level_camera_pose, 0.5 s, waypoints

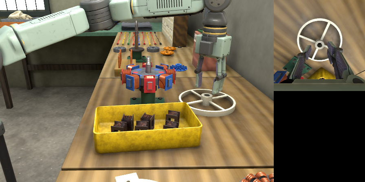R 215 261 679, -1 100 0, 72 1 -69, 50. Base. Camera 328, 0 38 92, 100 1 0
R554565420499600500572501431050 B500500500

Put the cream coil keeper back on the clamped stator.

R554573420500600500572500431050
